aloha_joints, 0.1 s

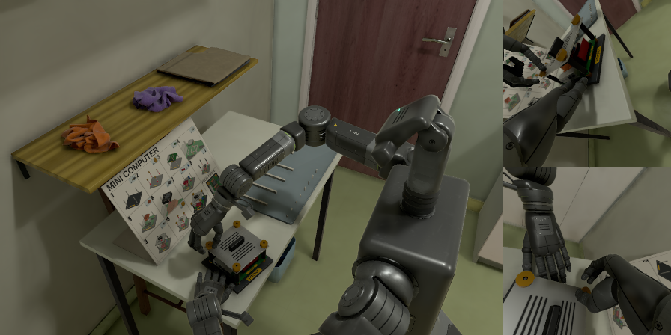R joints 95 16 -100 88 79 -44 19, 504 83 101, 0 0 -100, 51 86 0, 22, tips 22 32 123, 24 68 125, 6 69 125, -10 40 62, -21 40 58. L joints 39 60 -55 113 71 -45 -31, 427 194 -10, 20 0 -98, -36 93 -7, 30, tips 55 -104 74, 27 -144 96, 5 -154 101, -18 -145 97, -40 -123 85. Torso joints 250. Base. Camera 43 653 990, 37 -67 -64, -87 -49 0
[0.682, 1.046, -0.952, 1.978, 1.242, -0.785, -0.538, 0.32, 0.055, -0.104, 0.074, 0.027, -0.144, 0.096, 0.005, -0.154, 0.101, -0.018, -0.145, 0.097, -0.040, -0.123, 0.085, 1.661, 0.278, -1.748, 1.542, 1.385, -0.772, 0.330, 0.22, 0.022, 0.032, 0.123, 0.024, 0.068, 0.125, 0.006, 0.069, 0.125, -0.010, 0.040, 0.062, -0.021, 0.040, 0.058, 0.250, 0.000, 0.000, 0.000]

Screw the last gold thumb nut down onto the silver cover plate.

[0.698, 1.028, -0.975, 1.967, 1.197, -0.852, -0.514, 0.16, 0.055, -0.104, 0.074, 0.031, -0.135, 0.105, 0.007, -0.139, 0.115, -0.018, -0.145, 0.097, -0.040, -0.122, 0.085, 1.638, 0.282, -1.722, 1.502, 1.486, -0.772, 0.135, 0.40, 0.008, 0.014, 0.124, 0.024, 0.069, 0.125, 0.006, 0.070, 0.125, -0.010, 0.040, 0.064, -0.021, 0.039, 0.059, 0.249, 0.000, 0.000, 0.000]
